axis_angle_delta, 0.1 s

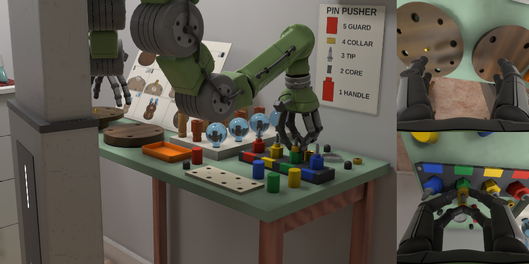R 471 -98 70, 15 4 -99, -30 96 0, 17, tips 18 -15 146, 18 17 147, -18 5 143, -18 -6 143. L 196 494 109, 0 0 -100, 34 -94 0, 126, tips 18 74 147, 18 -74 147, -18 -74 147, -18 74 147. Base. Camera -422 -1125 448, 49 84 -25, 86 -50 0

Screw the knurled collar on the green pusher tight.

right position: 0.0 -0.2 -0.1; rotation: -0.01 0.01 -1.00 5.0; gripper: 0.2; thumb: 0.0 1.6 -0.7; index: 0.0 -2.4 -1.1; middle: 0.0 -1.3 -0.7; ring: 0.0 1.3 -0.7
left position: 0.0 0.0 0.0
base: 0.0 0.0 0.0
